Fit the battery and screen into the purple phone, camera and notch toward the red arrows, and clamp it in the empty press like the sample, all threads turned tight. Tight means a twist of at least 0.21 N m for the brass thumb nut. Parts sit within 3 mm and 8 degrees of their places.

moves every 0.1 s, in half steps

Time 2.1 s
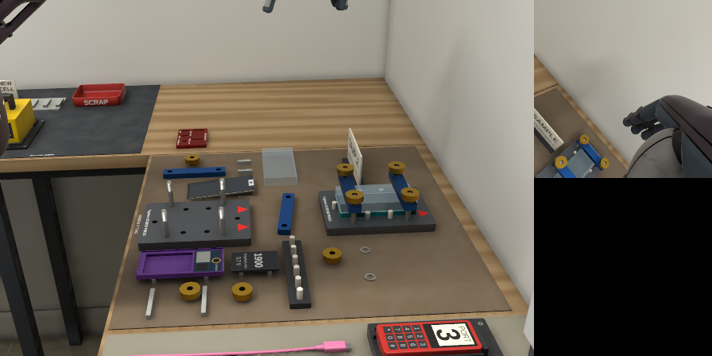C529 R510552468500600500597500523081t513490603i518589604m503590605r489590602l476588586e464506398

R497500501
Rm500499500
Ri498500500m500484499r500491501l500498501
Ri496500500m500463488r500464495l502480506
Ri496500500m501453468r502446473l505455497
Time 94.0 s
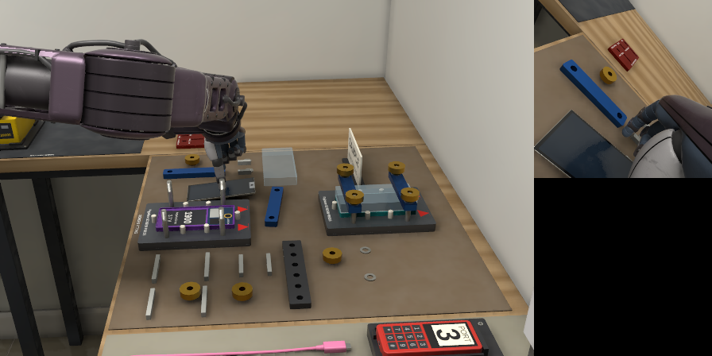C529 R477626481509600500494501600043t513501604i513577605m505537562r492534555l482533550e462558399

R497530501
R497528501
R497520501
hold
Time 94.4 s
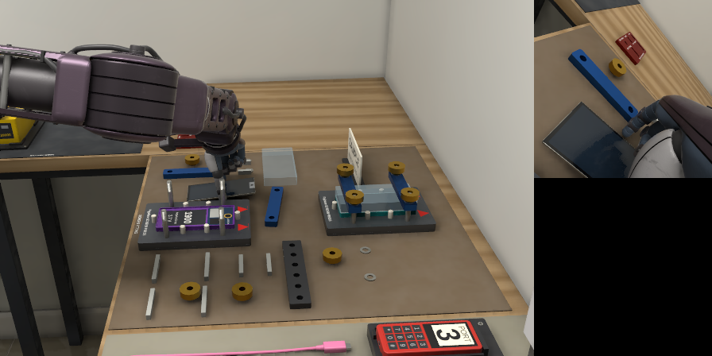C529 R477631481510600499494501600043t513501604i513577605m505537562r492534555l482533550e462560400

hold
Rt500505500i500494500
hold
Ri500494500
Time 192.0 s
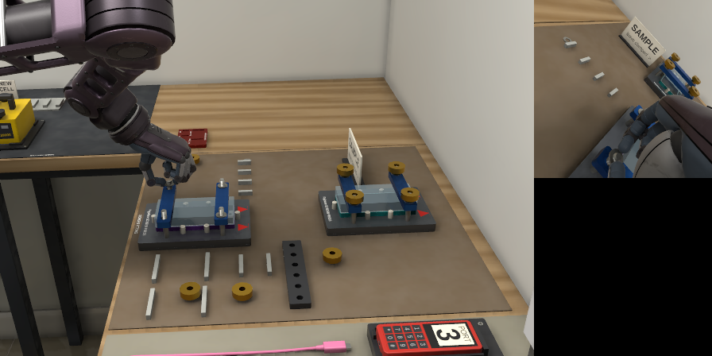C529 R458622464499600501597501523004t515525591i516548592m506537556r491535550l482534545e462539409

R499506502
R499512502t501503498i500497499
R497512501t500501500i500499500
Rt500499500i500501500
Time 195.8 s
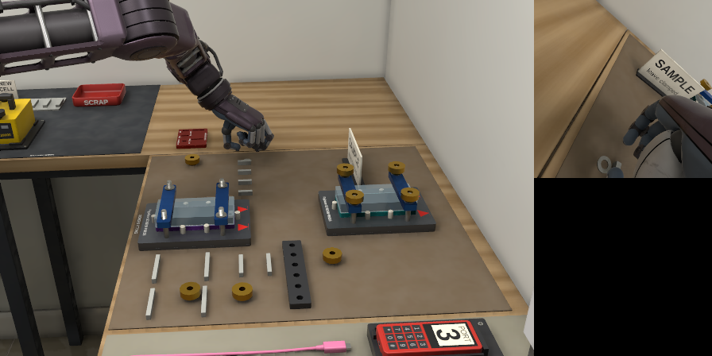C529 R487631510499600500599501488015t514520591i514559592m506537562r492533555l482532550e455554453

R498532499
R497530501
R497520501
hold
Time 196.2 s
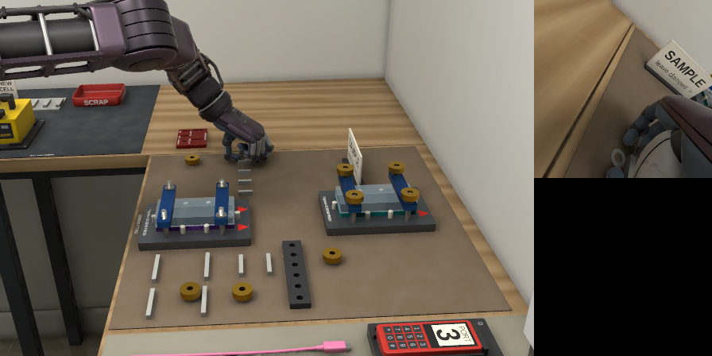C529 R487636511500600500599500488015t514520591i514558591m506537562r492533555l482532550e455558454

hold
Rt500505499i500495500
R498498499498500499500
hold
Rt500502500i500495500
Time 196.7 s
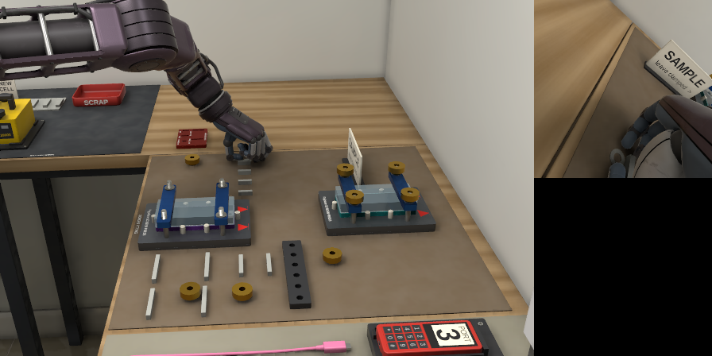C529 R487636510500600500599500488008t514524590i515554592m506537562r492533555l482532550e455558455

R497500501i500495500
Rt500502500i500495500
Rt501503500i501495500
Rt500503500i500495500
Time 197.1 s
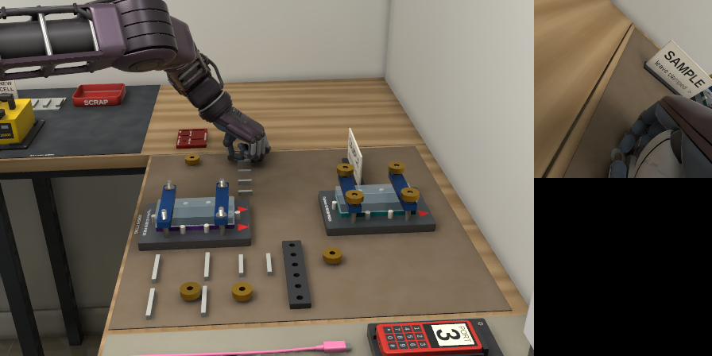C529 R487636510500600500599500488004t514526590i515549592m506537562r492533555l482532550e455558455

Rt500500499i500499499
Rt501502498i501497498m500500498r500501499l500501499
R497498501m500500497r500500498l500500498
R497482501t501504499i501496499r500500497
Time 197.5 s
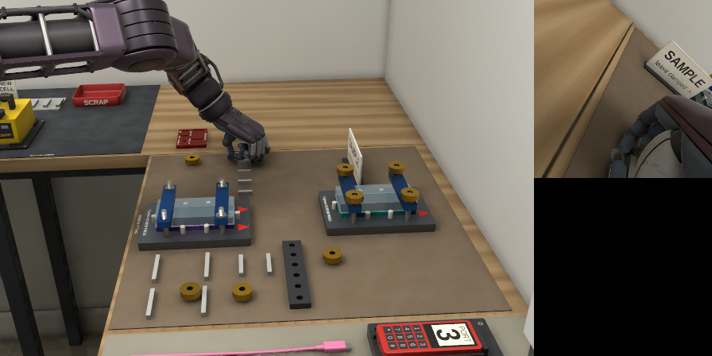C529 R487636510500600500599500488004t514526590i515549591m506537561r492534554l482533549e455558455

R497466496501498498500m500500497l500500498
R491456481501490498500t500504499r500500498l501500498
R484454464500482500500i500496498m500500497r500501498l501501498e523446451
R476458442499472502500e528446429
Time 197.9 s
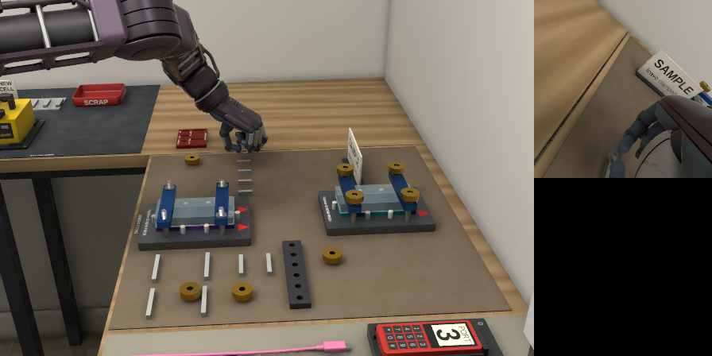C529 R486630509501600500600499492004t515526591i516548592m506537558r492533551l482533547e457551449

R471464429499464502500e532460402
R468472421500460500500
R468474421500458500500
R466482422500460500500
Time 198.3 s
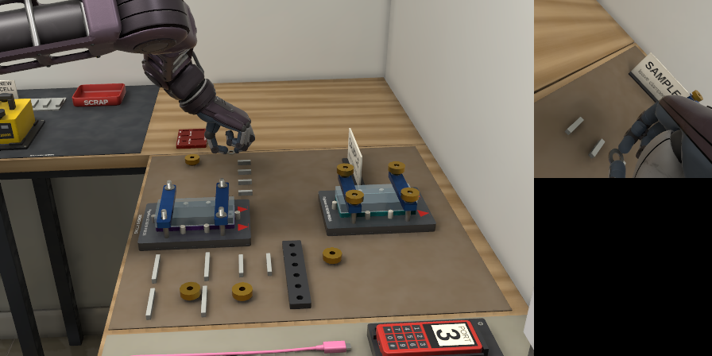C529 R480623493501600500598499519004t515526591i515548592m506537556r492534550l483534546e462544431

R466482422499458502500e508488393
R466486422499460502500e502500386
R467488423499460502500e496510381
R467490423500460500500e487516377
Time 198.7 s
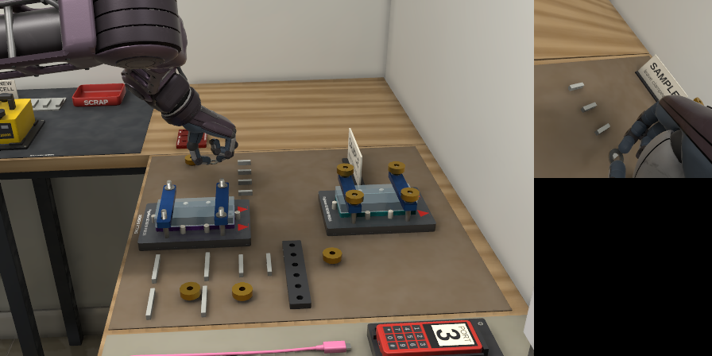C529 R474620478500600500590500544004t515526591i515548592m506537556r492534550l483534546e463543409

R467490425500458500500e477520379
R466492422500458500500e466524374
R466492422500460500500e456524376
R467492423500460500500e446524380
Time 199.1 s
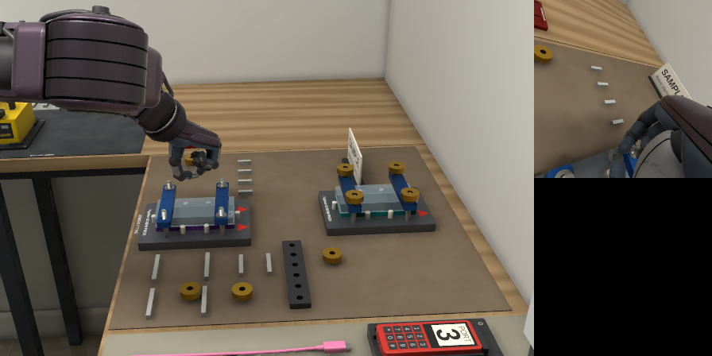C529 R469619465500600500576499565004t515526591i515548592m506537556r492534550l483534546e457547385

R467494423499460502500e437524389
R469498424497460501500e430528395
R469500428500462500500
R474506442500468500500
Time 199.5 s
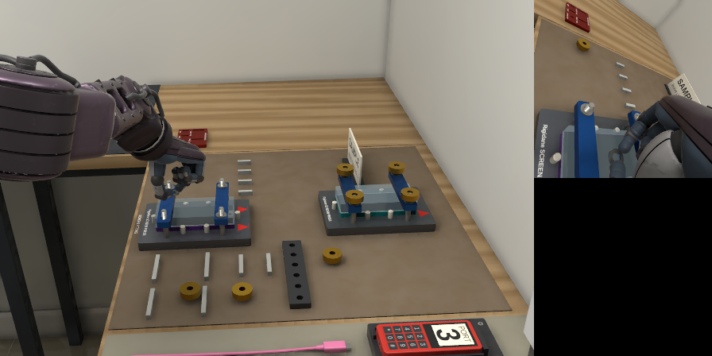C529 R463618450500600500557500582004t515526591i515548592m506537556r492534550l483534546e444552365

R481508460500476500500e458516454
R491508481
hold
hold
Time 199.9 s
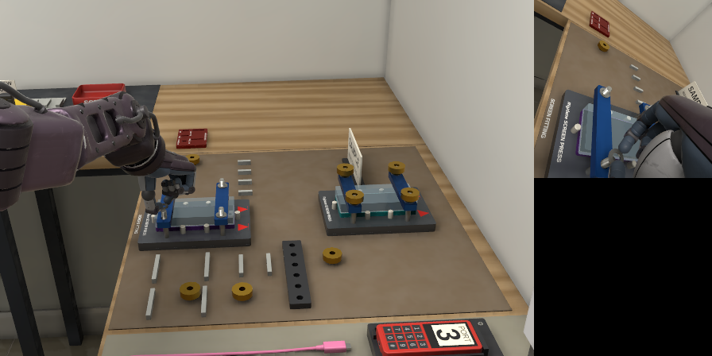C529 R460619443500600501545499589004t515526591i515548592m506537556r492534550l483534546e438554359

hold
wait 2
R497502501504500502500
R497506501505500503500
hold
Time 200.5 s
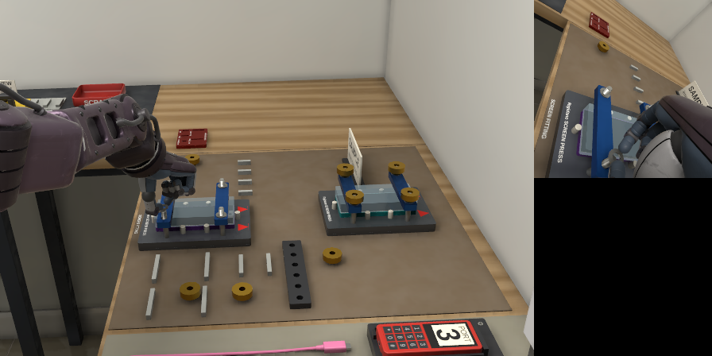C529 R459620443499600502546499589004t515526591i515548592m506537556r492534550l483534546e438554359

R499506502
R501504503
R503506504
hold
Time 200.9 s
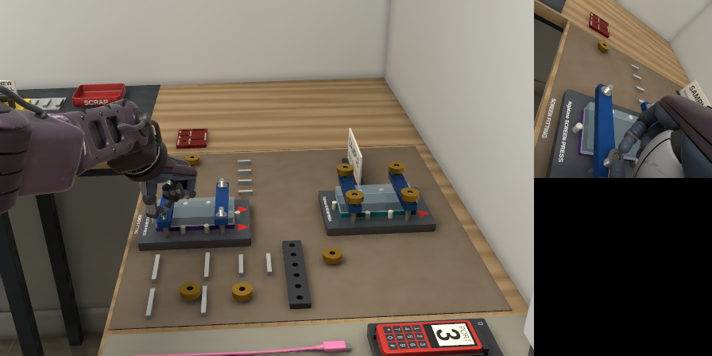C529 R460621443499600503545498589004t515526591i515548592m506537556r492534550l483534546e438555359

R499504502
R497504501
R497506501
R499504502
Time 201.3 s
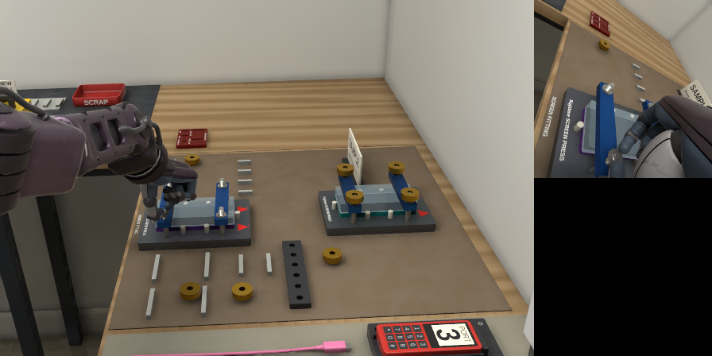C529 R460621443499600503545498589004t515526591i515548592m506537556r492534550l483534546e438555359

hold
hold
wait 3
R498500504
hold
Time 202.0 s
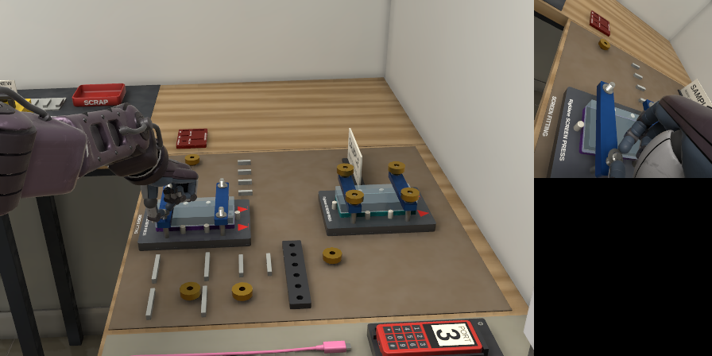C529 R460622443499600503545498589004t515526591i515548592m506537556r492534550l483534546e438555360

hold
hold
R498506504
R498512504t500503499i501497498r500501499
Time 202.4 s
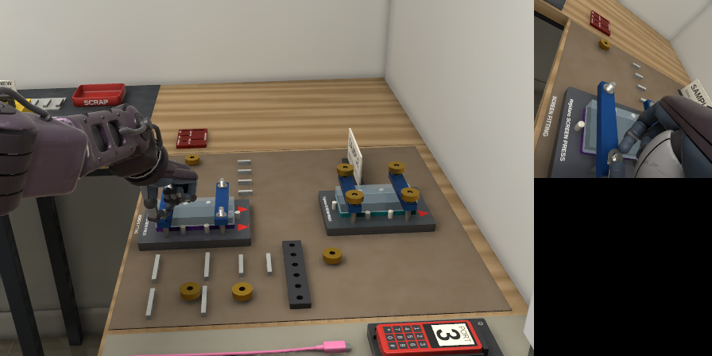C529 R460622443499600503546498589004t514526591i515548592m506537556r492534550l483534546e439555360

R499512502t500501500i500499500r500500499
Rt501499500i500501500r500499500
Rt500496500i499505501r500500501
Rt500494501i499507501
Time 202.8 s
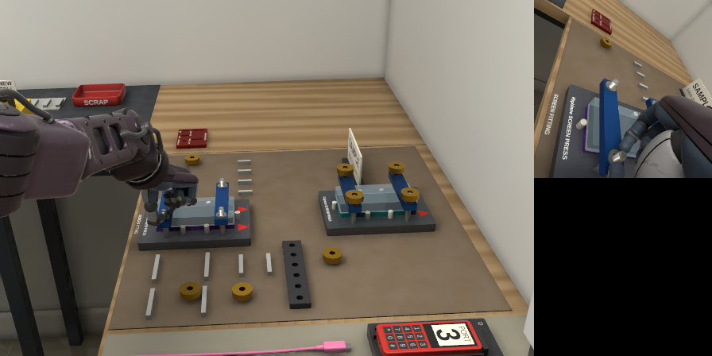C529 R460624443499600503545498589005t515525591i515549592m506537556r492534550l483534546e439556360

Rt500497500i499510500m500500503r500500502l500500501
Ri499506499m500500505
Rl500500501
R498496504500498500500m500500503r500500502l500500501
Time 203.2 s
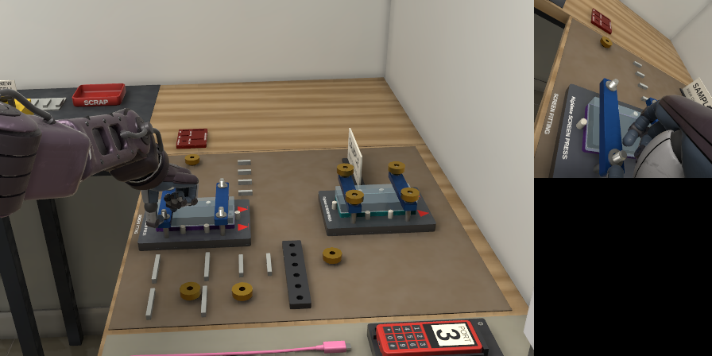C529 R460624443499600503545498589012t515522591i514557591m506537560r492534552l482534547e439556360

R497478505m500500502l500500501
R498458514500494500500l500500501
R498452537500484500500r500500502l500500501
R501456560498472499500l500500501
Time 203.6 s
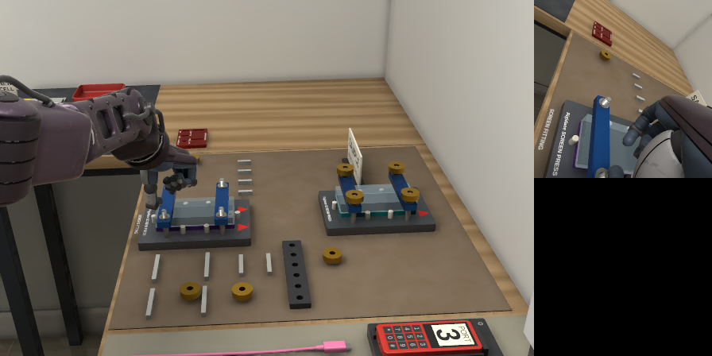C529 R460617447499600503539498592013t515522591i514557591m506536562r492534554l482534548e440554361

R502472580498464499500l500500501
R501484584498462499500l500500501
R499494559500472500500
R498496528l500499501
